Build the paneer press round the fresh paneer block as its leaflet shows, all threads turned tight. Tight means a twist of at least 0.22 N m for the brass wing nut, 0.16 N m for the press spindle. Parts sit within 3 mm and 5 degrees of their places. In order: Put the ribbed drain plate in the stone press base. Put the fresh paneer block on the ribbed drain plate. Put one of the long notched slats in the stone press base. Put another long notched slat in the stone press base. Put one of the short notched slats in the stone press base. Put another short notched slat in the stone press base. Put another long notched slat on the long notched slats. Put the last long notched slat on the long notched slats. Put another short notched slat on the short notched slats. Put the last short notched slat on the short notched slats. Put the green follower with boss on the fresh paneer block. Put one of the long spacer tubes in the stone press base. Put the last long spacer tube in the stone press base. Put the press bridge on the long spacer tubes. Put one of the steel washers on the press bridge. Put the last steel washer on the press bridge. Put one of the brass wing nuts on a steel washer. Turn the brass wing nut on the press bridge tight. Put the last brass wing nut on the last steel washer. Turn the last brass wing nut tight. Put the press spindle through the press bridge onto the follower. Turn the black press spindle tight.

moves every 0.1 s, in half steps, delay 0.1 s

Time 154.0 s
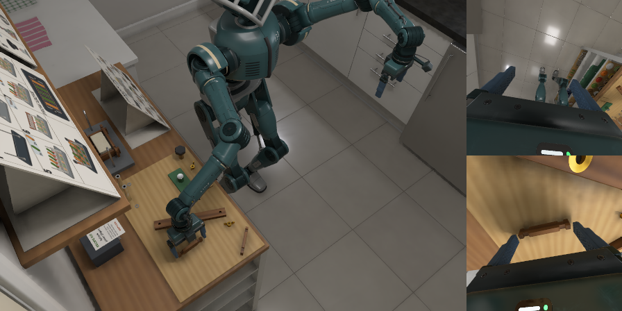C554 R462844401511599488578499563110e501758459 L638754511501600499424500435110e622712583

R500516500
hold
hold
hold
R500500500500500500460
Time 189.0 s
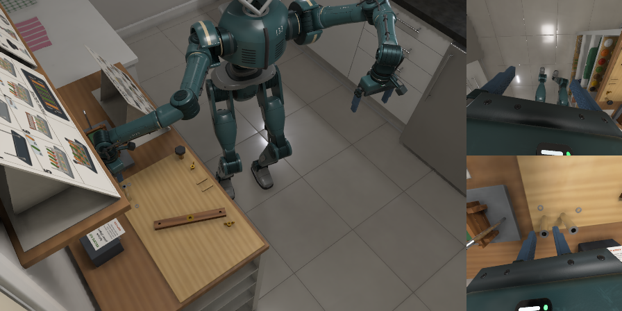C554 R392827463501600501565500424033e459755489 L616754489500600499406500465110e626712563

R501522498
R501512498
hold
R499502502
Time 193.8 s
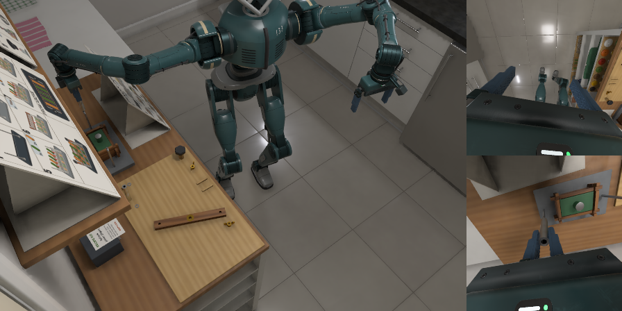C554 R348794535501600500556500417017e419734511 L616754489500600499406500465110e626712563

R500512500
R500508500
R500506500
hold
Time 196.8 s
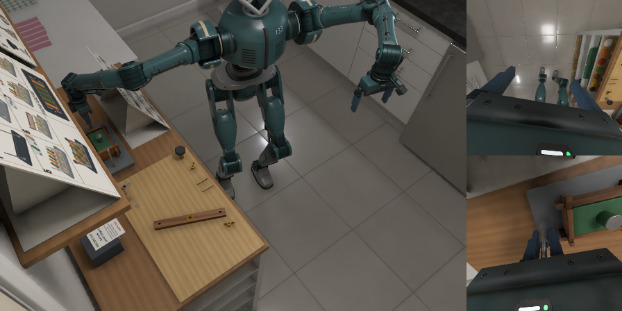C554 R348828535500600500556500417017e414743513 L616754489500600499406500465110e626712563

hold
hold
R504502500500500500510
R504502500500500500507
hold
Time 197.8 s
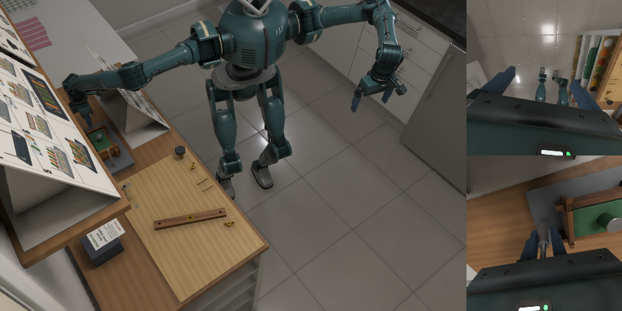C554 R348828535500600500556500417024e414743513 L616754489500600499406500465110e626712563

R500460500
R500444500
R500430500
R501422498
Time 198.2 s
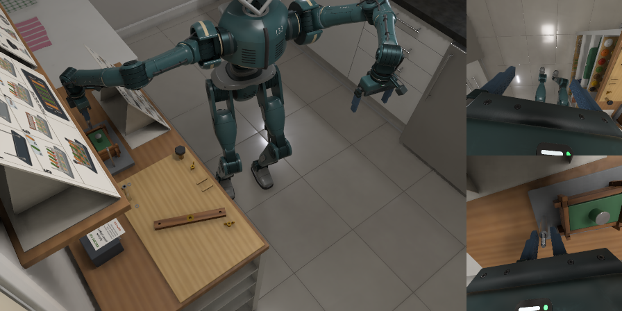C554 R348817535500600500556500417024e417740511 L616754489500600499406500465110e626712563

R506424490500498500500
R514434476498496499500
R529452454501490498500
R541468434501486498510
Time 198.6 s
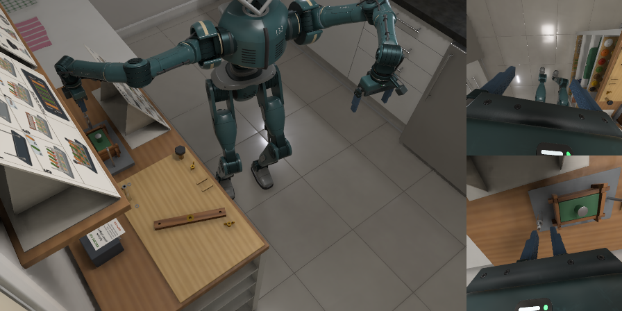C554 R351803530500600499559500419024e422735508 L616754489500600499406500465110e626712563

R553486413500480500500
R560496401500478500500
R566500395501478498500
R566500395501478498500
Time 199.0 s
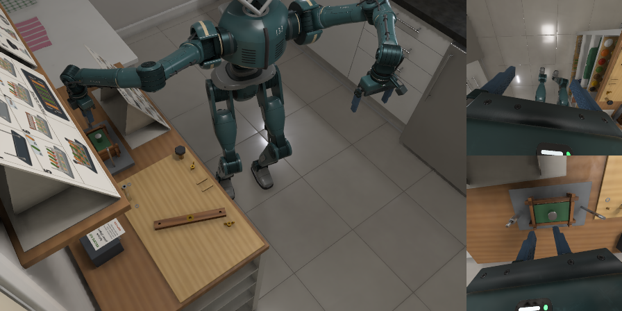C554 R363801510500600500570500429034e437733499 L616754489500600499406500465110e626712563

R564500394500476500500
R564500394500476500500
R564502394500478500500e559498481
R563508395500478500500
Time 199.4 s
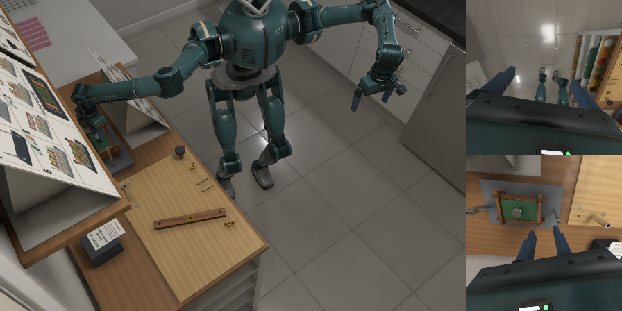C554 R377802488500600500581500441034e451733494 L616754489500600499406500465110e626712563

R562520397498478499500
R560534401499478497500
R558548404501480498500
R555556409500480500500
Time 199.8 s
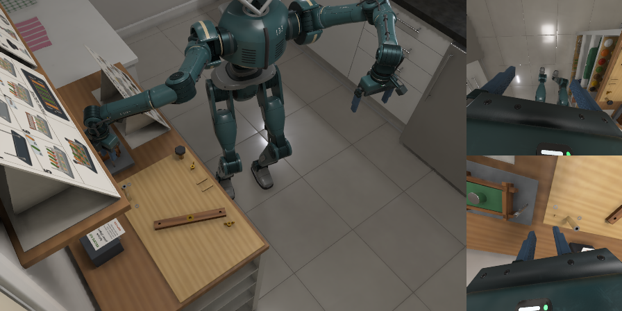C554 R389808468501600501589500455034e459738491 L616754489500600499406500465110e626712563

R550556418500482500500
R542550432498486499500
R531536451498490499500
R518522469497494501500
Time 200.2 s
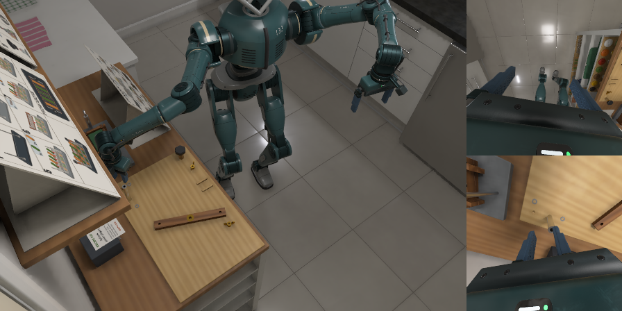C554 R398818453501600501593500464034e462745489 L616754489500600499406500465110e626712563

R509510484499496502500
R503504495500498500500
hold
hold
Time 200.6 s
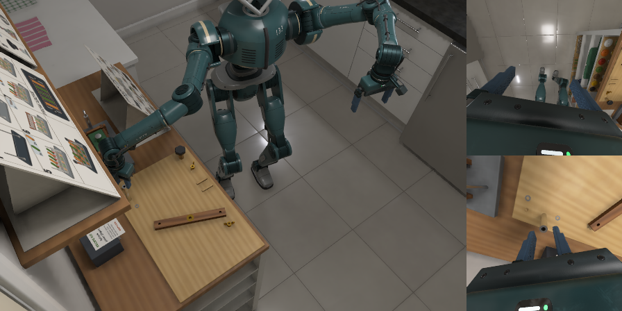C554 R400820451500600501594500466034e462747489 L616754489500600499406500465110e626712563

hold
R500508500
R500520500
R499534502
R499540502
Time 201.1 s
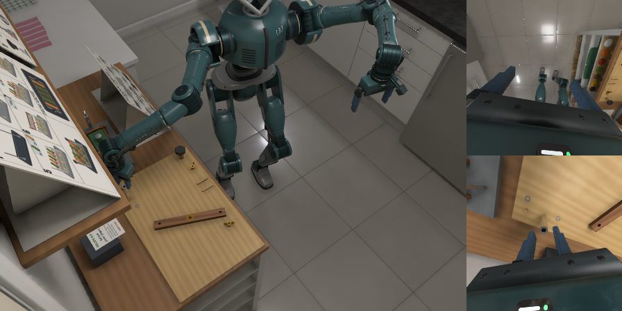C554 R400823452500600501594500466034e462749489 L616754489500600499406500465110e626712563

R500540500
R501534498
R501522498
R500512500
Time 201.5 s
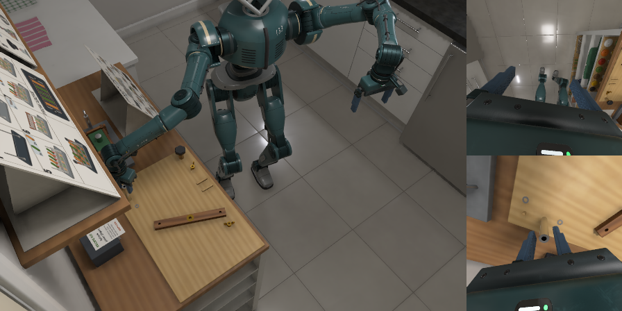C554 R400830452500600501594500466034e461753489 L616754489500600499406500465110e626712563

hold
hold
R499500502500500500466
hold
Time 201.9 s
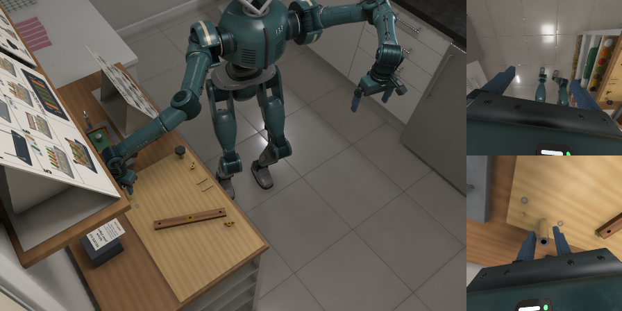C554 R400831452500600501594500466034e461753489 L616754489500600499406500465110e626712563

R500500500
hold
hold
hold
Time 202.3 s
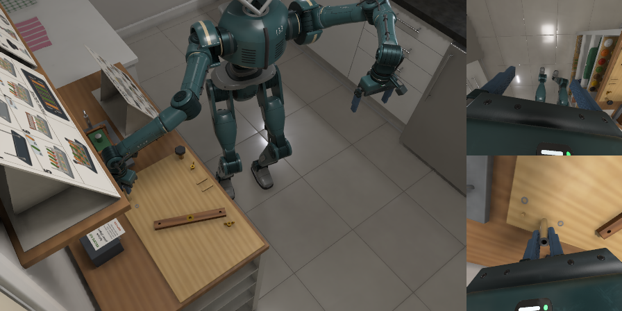C554 R400831452500600501594500466017e461753489 L616754489500600499406500465110e626712563

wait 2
R500494500
R500486500
R500470500
R500454500
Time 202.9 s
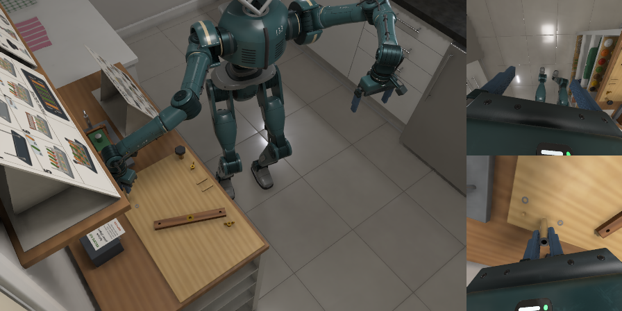C554 R399828452500600501594500466017e461752489 L616754489500600499406500465110e626712563

R499436502
R497424505
R488420521500502500500e503446506
R480422539500504500500
